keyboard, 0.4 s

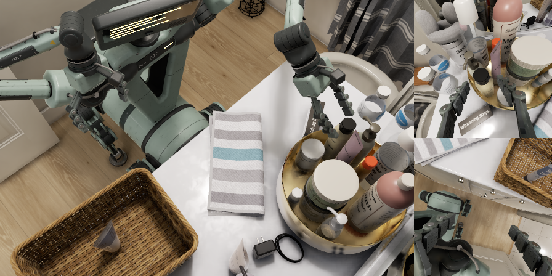R -243 845 502, 8 97 -22, -65 -11 -75, 116. L 325 834 481, 56 71 -43, -61 1 -79, 66. Camera 1016, 1 89 46, 100 -1 0

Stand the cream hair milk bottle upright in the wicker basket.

L> d9 f35 s7
